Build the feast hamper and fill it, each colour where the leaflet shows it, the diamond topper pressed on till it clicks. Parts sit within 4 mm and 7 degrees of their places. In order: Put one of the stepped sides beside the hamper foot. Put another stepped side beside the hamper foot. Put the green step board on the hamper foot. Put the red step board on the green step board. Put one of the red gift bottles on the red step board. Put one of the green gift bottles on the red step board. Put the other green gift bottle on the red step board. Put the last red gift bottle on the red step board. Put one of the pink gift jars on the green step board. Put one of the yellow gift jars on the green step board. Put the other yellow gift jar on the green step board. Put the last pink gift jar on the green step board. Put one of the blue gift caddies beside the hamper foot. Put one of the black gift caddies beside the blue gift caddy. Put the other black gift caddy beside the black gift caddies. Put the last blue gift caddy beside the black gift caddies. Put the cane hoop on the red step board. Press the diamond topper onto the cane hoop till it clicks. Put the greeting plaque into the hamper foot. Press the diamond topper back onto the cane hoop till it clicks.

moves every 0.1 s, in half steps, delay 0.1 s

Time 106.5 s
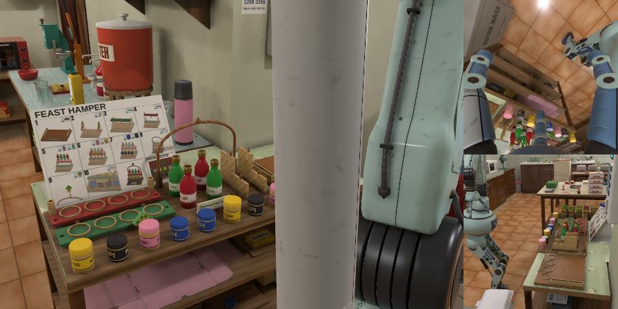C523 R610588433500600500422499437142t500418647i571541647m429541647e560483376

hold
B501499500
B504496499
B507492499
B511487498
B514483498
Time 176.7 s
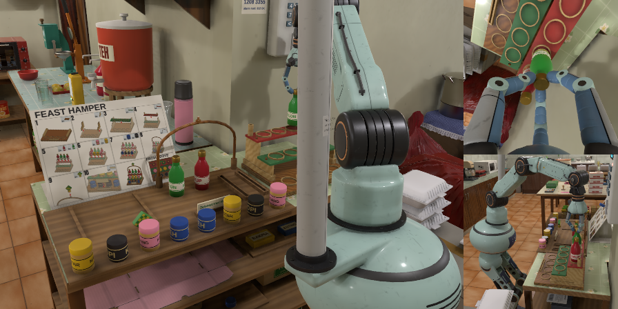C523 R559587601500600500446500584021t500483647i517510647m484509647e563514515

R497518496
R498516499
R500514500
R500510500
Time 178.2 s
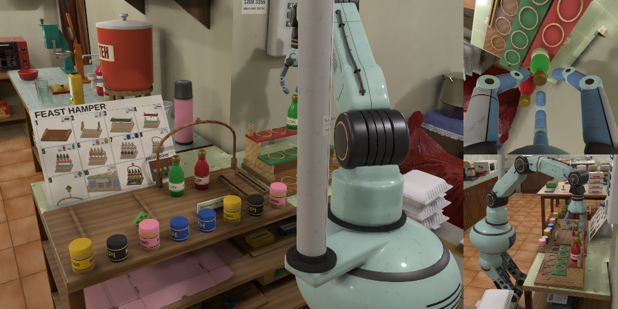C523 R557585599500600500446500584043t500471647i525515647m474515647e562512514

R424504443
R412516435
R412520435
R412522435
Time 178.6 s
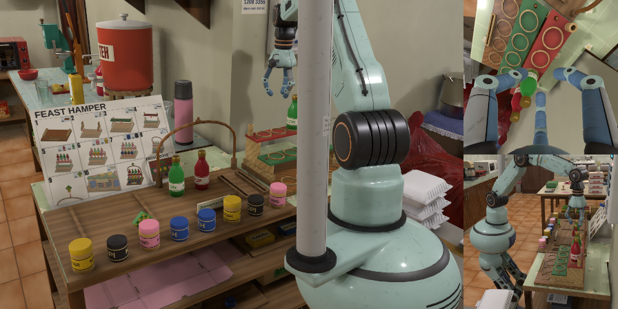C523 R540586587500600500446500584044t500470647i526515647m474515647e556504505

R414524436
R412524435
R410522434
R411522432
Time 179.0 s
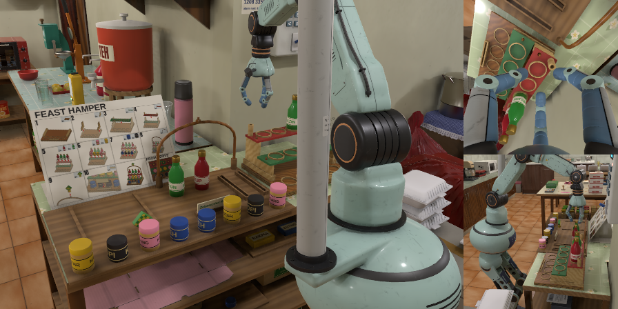C523 R521592573501600500446500584044t500470647i526515647m474515647e549499497

R415524434
R412524435
R414522436
R412522435
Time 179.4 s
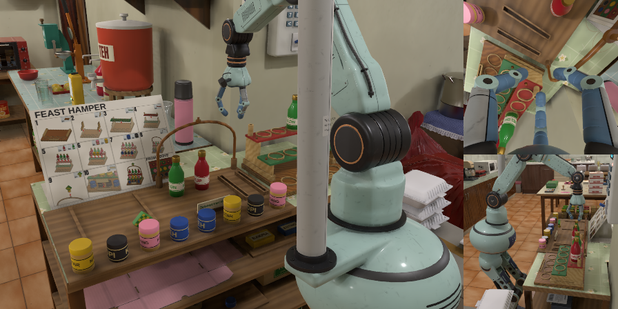C523 R502597559501600500446500584044t500470647i526515647m474515647e542497491

R412524435
R414524436
R414524436
R412524435
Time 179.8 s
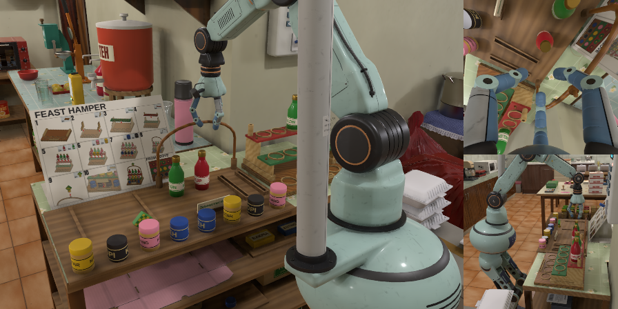C523 R482602545501600500446500584044t500470647i526515647m474515647e534498487

R414524436
R419530438
R429536446
R451536464
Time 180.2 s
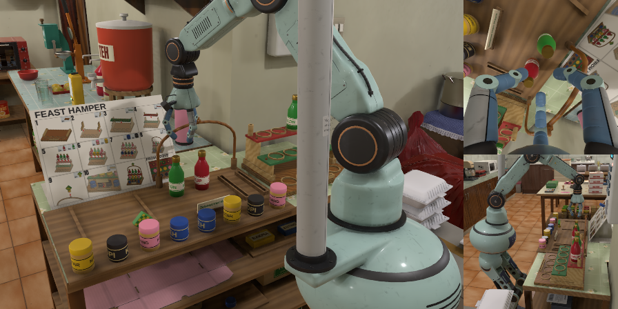C523 R464608531501600500446500584044t500470647i526515647m474515647e524502484

R475532483
R492520494
hold
hold
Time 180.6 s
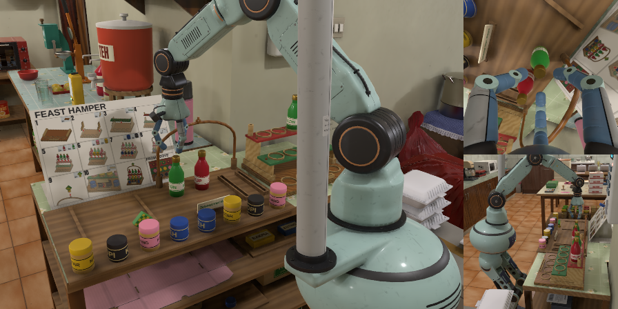C523 R459613527501600500446500584044t500470647i526515647m474515647e519506484

hold
R504512502499500502500t500505500i495497500m505497500
R505524503
R505534503t500505500i495497500m505497500
R501534503t500505500i495497500m505497500
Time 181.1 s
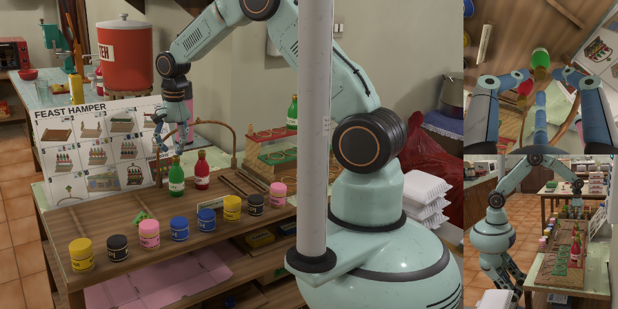C523 R460616528500600500446500584037t500473647i523513647m477513647e519506485

R500530500t500505500i495497500m505497500
R500526500t500505500i495497500m505497500
R500516500t500505500i495497500m505497500
Rt500505500i495497500m505497500
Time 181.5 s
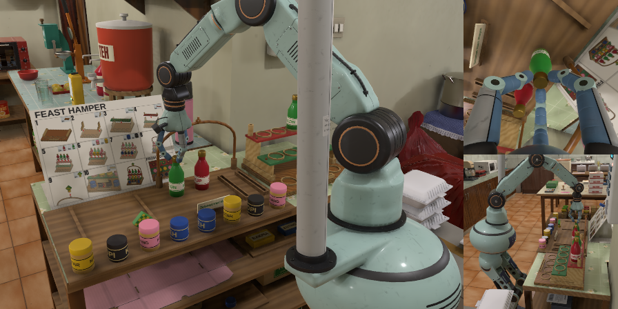C523 R460623528500600500446500584025t500479647i518510647m483510647e517509486

Rt500501500i498498499m503499499
Rt500505497i493496496m508496496
Rt500509495i487493492m513493492
Rt500511494i485491491m515491491
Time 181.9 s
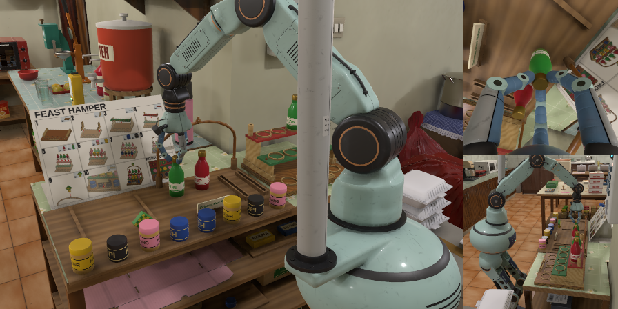C523 R460623528500600500446500584021t500481647i516509647m485509647e517509486

R501496498t500510496i487492493m513492493
R501484498t500508496i489494494m511494494
R500464500t500507497i490494495m510494495
R503436504i491495495m509495495
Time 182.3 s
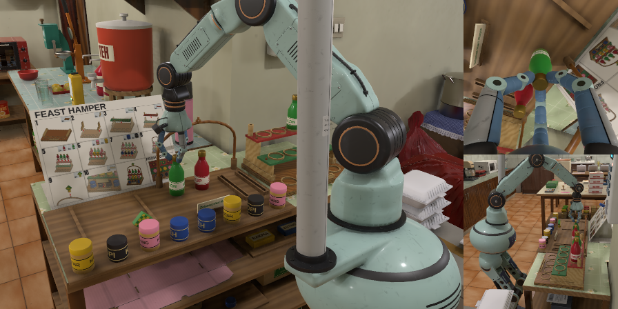C523 R460621528500600500446500584020t500481646i515509646m485508647e517509486

R509414505t500507498i492495496m508495496
R517402511m508496496
R523400516t500506497
R534404522t500506497i492496496m507496496
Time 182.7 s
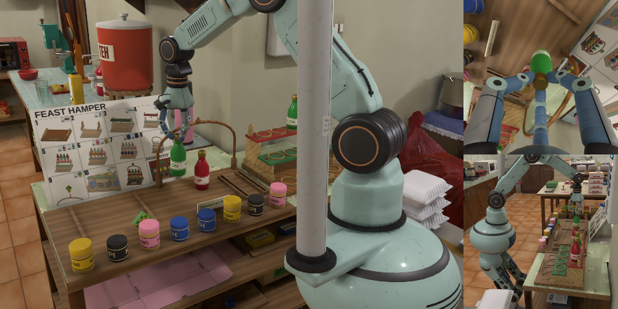C523 R462603530499600500446500584020t500481647i516509647m485509647e523502482

R546408528
R558420536i493496497
R567432545m507496497
R576446550
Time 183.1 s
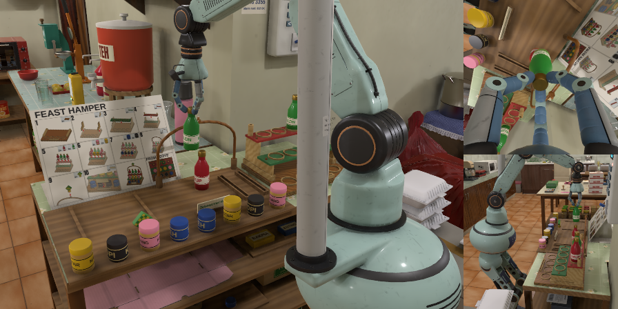C523 R473584536499600500446500584021t500481646i516509647m485509646e532495480

R581460553
R585472554
R586480555
R586490555501500498500
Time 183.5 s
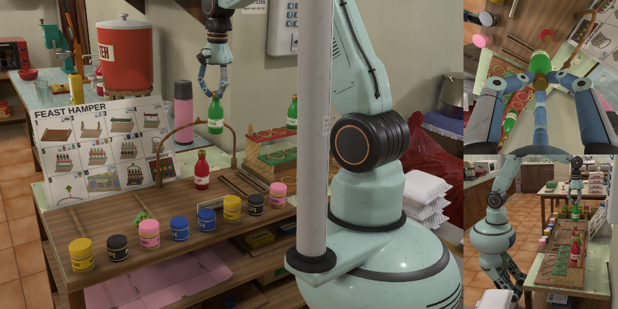C523 R491576548499600500446500584021t500481646i516509647m484509647e541491480

R588494556
R588498556
R588502556
R588502556
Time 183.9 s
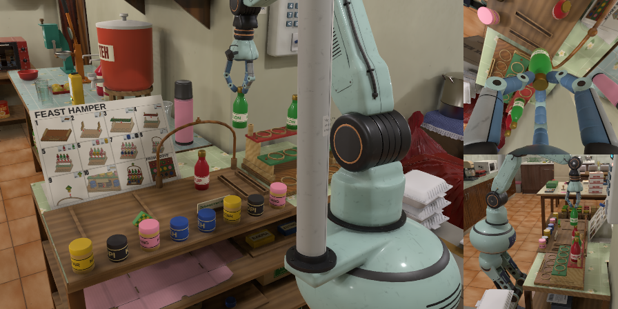C523 R510576560499600500446500584021t500481646i516509647m484509647e547491484

R588502556
R588500556
R587502558
R584508561
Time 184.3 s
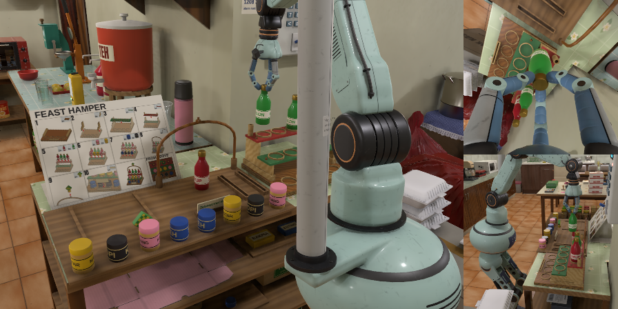C523 R530576572499600500446500584021t500481646i516509647m484509647e553493490

R576516566
R558530568
R536542566501500498500
R513540549
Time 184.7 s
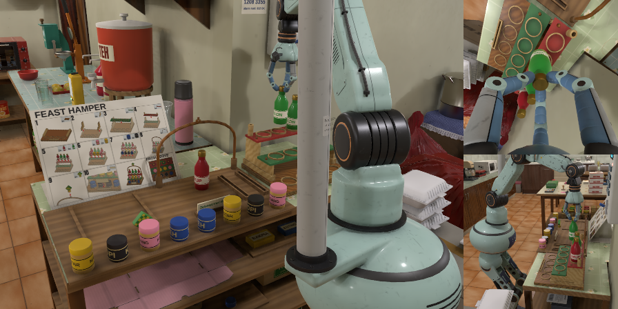C523 R545581586499600499446500584021t500481646i516509647m484509647e557500501

R496530529
R494514512
hold
hold
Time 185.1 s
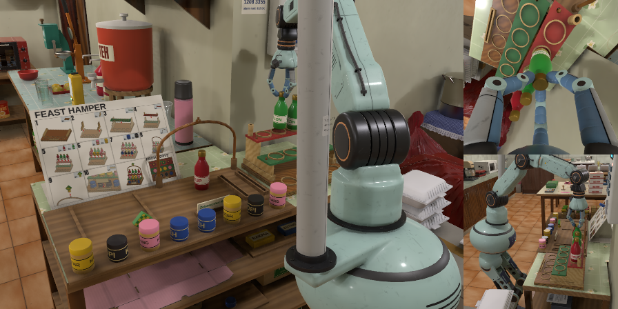C523 R545587592500600499446500584021t500481646i516509647m484509647e557507508

hold
R496506500
R493514501
R494518499
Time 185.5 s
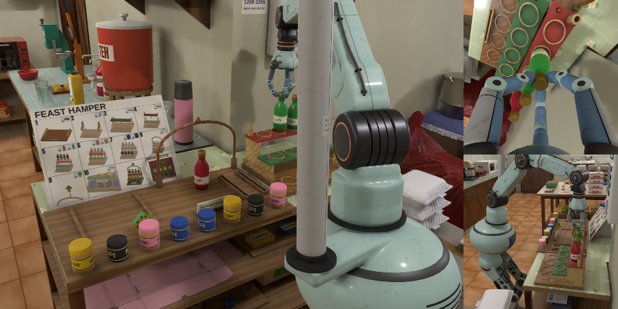C523 R544588592500600500446500584021t500481646i516509647m484509647e557507508

R498516499
R500514500
R500510500
hold
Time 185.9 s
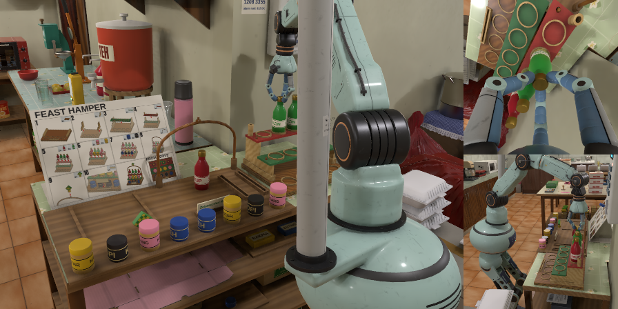C523 R544592592500600500446500584021t500481646i516509647m484509647e556508509

hold
R500500500t500504499i495496498m505497498
R500498500t500501499i498499499m502499499
Rt500499500i501501500m499501500
R500496500t500497500i503502500m497502500
R500484500t500495500i504503500m496502500
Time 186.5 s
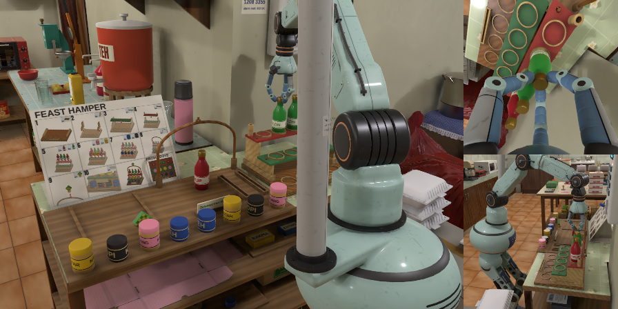C523 R544592592500600500446500584023t500480646i517510647m484509647e556508509

R496470498t500489500i509505500m490506500
R486464488t500492500m492505500
R469468473
R445486454
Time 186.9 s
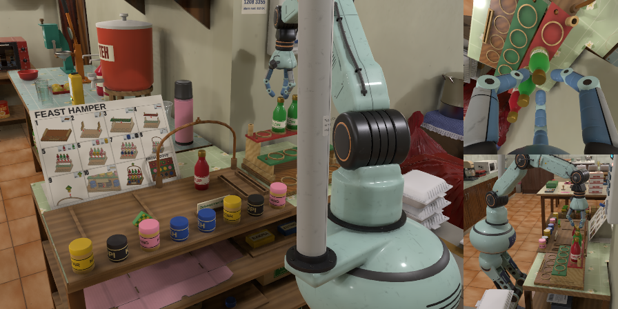C523 R543586591500600500446500584040t500470647i524514647m476514647e556506507

R425508439
R417522433
R417526433
R416528432
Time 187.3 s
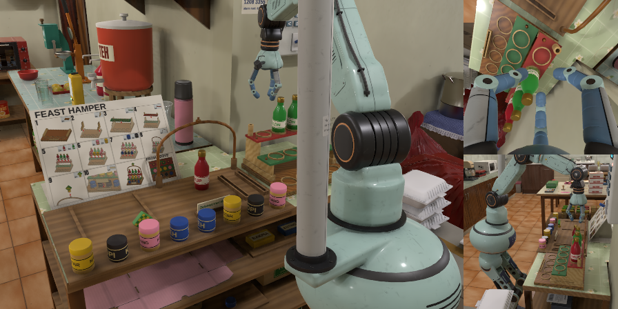C523 R528587579500600500446500584044t500470647i526515647m474515647e551500499

R414528431
R417528430
R418528431
R416528432
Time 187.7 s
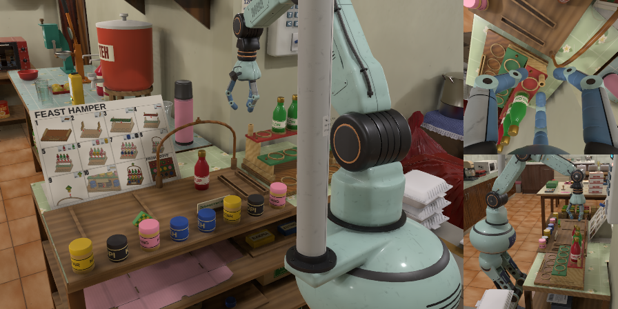C523 R510593565500600500446500584044t500470647i526515647m474515647e544497492

R416528432
R417530433
R419534434
R426548442
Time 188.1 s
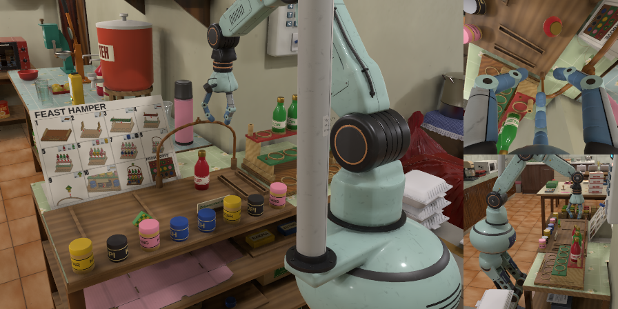C523 R491599550501600500446500584044t500470647i526515647m474515647e537497488

R440560454
R465556471
R486542488
R497522496
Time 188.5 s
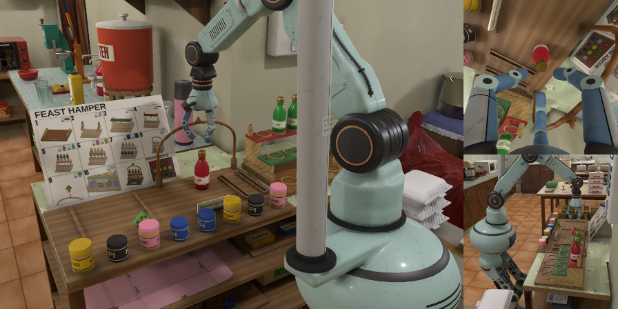C523 R479611540501600500446500584044t500470647i526515647m474515647e529501487

hold
R500500500
hold
R499502502t500505500i495497500m505497500
R501512503
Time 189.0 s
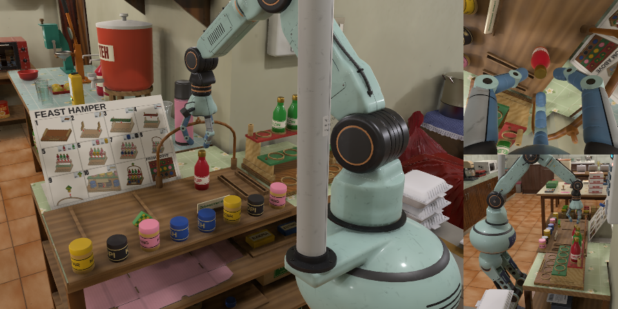C523 R478614539500600500446500584044t500470647i526515647m474515647e528502488

R503524504t500505500i495497500m505497500
R503532504t500505500i495497500m505497500
R502532501t500505500i495497500m505497500
R500532500t500505500i495497500m505497500
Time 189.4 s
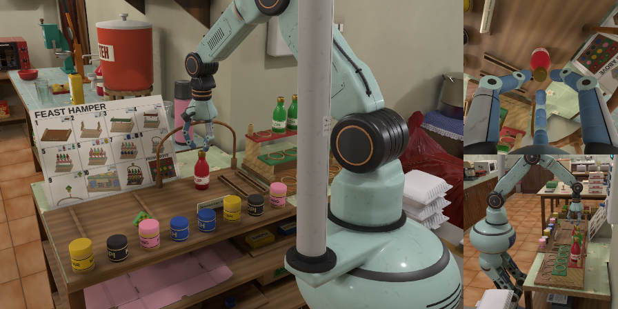C523 R479618540500600500446500584032t500476647i521512647m479512647e527504490

R500526500t500505500i495497499m505497499
R500514500t500505500i495497499m505497499
Rt500502500i497498499m503498499
Rt500505497i492495496m508495496
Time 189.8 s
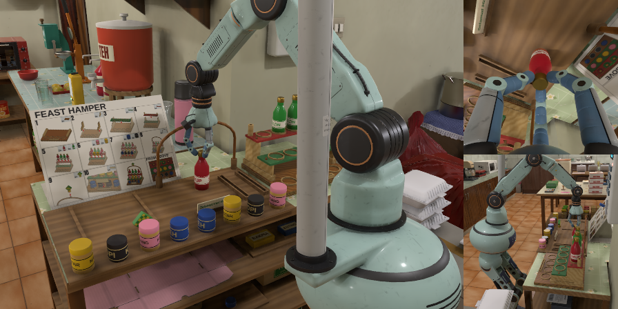C523 R479623540500600500446500584022t500481647i516509647m484510647e526506491

Rt500509495i487492493m513492493
Rt500511494i486492492m514492492
hold
Rm513492493
Ri487492493
R500492500t500508496i489493494m511493494
R500476500t500507497i491494495m509494495
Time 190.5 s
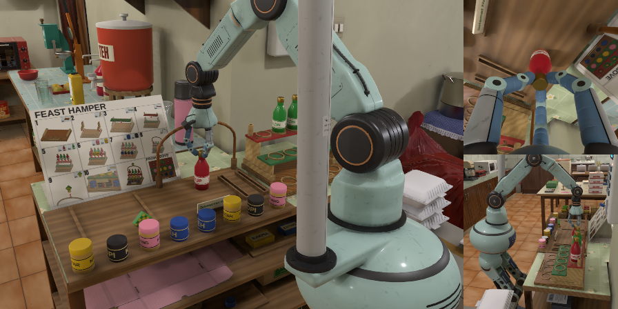C523 R479623540500600500446500584019t500481646i515509646m485509646e525506491

R506450505i492494496m508494496
R519424512t500507497i492495496m508495496
R536412523t500506498i493496497m507495497
R552414534m507496497
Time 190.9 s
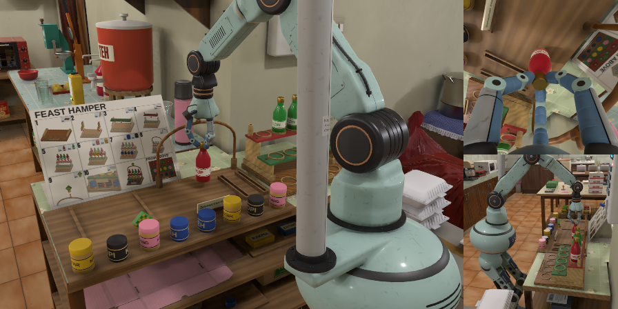C523 R480614541500600500446500584020t500481646i515509646m485509646e529502489

R568426544
R577438551i494496497m507496497
R581452553
R585458554
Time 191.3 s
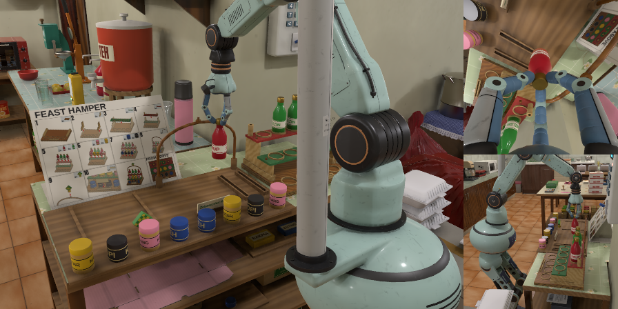C523 R494598550500600500446500584021t500480646i515509647m485509647e539495487

R588462556
R588466556m506495497
R588468556
R587470558
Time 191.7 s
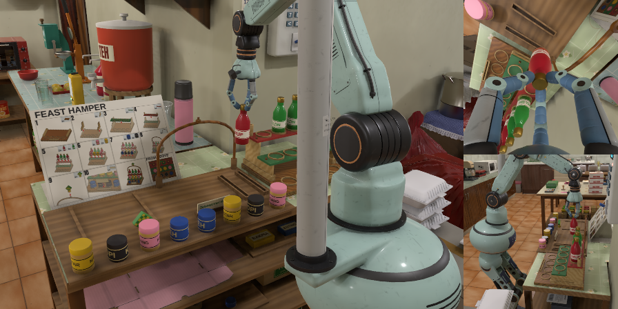C523 R513589562499600500446500584021t500480646i515509647m484509647e547494489

R575478563
R560490571
R533502566
R509512549
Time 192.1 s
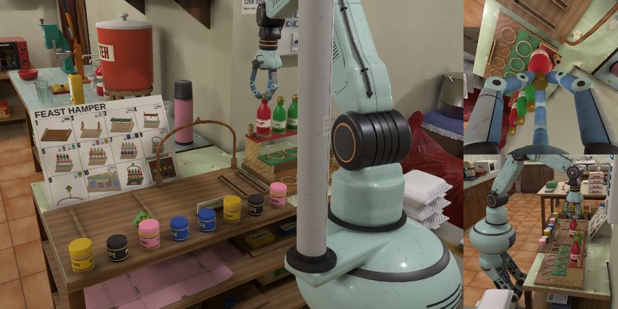C523 R530585576499600499446500584021t500480647i515509647m484509647e552497496

R495512527
R495506511
hold
hold
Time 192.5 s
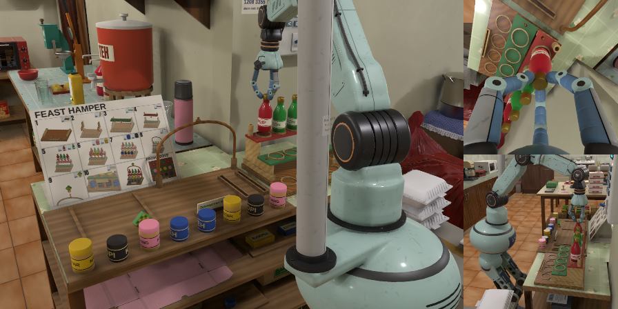C523 R530587583500600499446500584021t500480647i515509647m484509647e552502502

R499506502
R496514503
R497516501
R500514500i495495497m506496497
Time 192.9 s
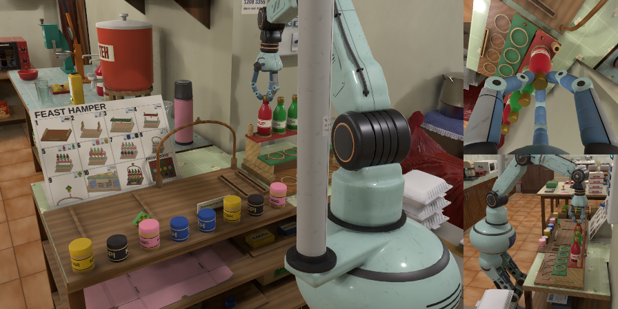C523 R530589583500600500446500584021t500480647i515509647m484509647e551503502

R501512498
R500510500
R500506500
hold
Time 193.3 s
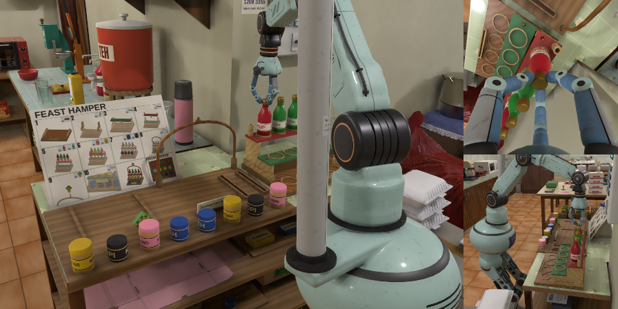C523 R530592583500600500446500584021t500480647i516508647m484509647e551503503

hold
R500500500
Rt500505498i496497498m504497498
Rt500502499i499499499m502499499
Rt500499500i501501500m499501500
R500498500t500497500i503501500m497501500
R500496500t500495500i504502500m495502500
R500484500t500483500i515509500m485508500
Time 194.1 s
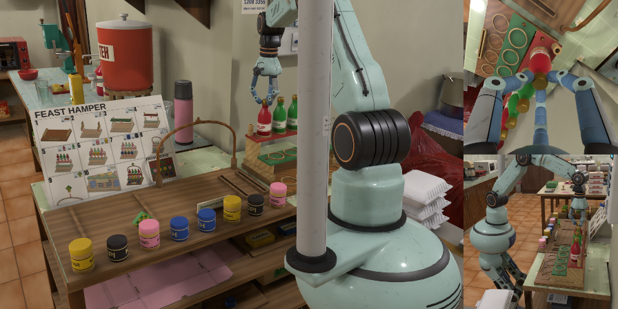C523 R530592583500600500446500584024t500479647i517509647m483510647e551503503

R501472498t500480500i518511500m481511500
R501460489t500485500m485509500
R503458477
R505482451
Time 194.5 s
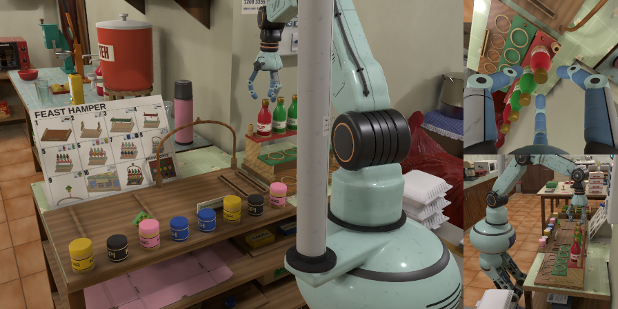C523 R530586582500600500446500584062t500460647i533519647m467519647e552501501

R508512428
R510538415
R511552412
R511558412
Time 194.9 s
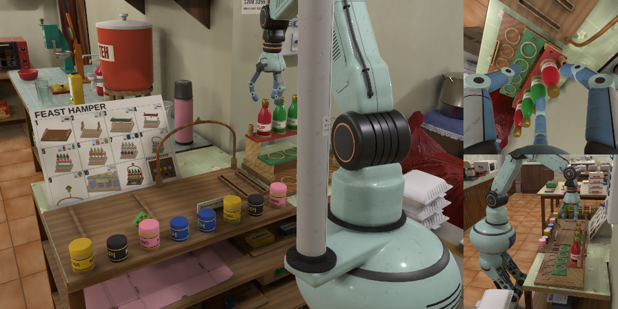C523 R532587568500600500446500584067t500458647i536521647m464521647e553493490

R510558411
R510558411
R510558411
R511558412
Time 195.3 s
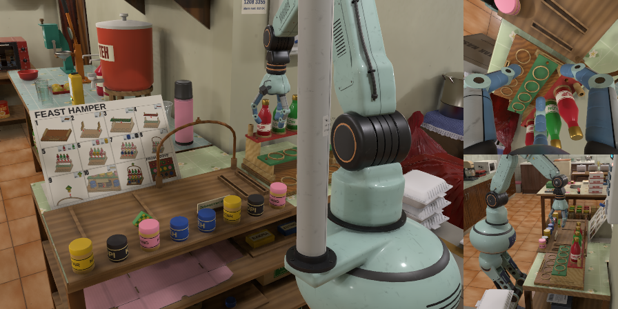C523 R534600549500600500446500584068t500458647i536521647m464521647e555487481

R512560410
R511560409
R511560413
R510562420
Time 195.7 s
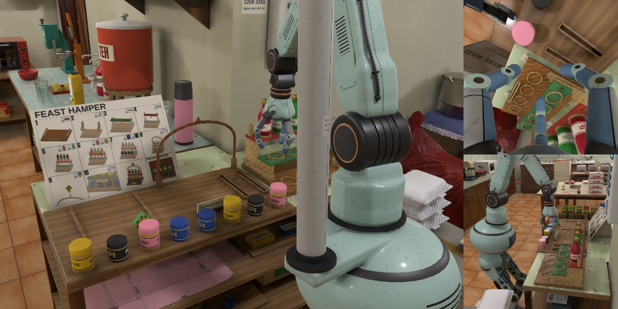C523 R536613529500600500446500584068t500458647i536521647m464521647e555485475

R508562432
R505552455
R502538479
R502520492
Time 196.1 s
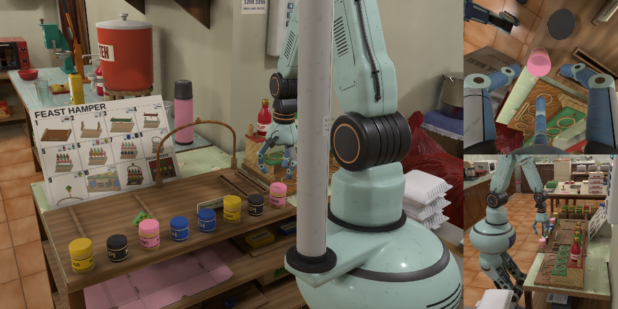C523 R538626515500600500446500584068t500458647i536521647m464521647e552486477

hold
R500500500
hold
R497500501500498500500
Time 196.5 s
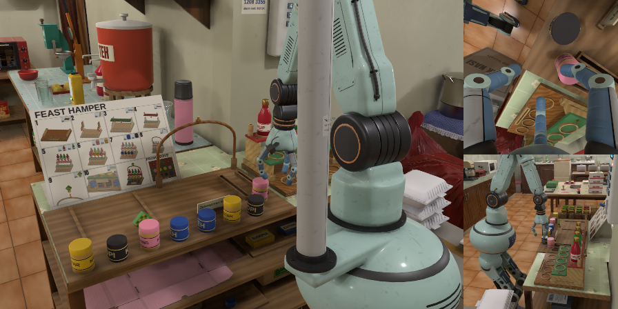C523 R538629514500600500446500584068t500458647i536521647m464521647e552487479

R489496508
R477492515500500500500
R458494526
R442498534
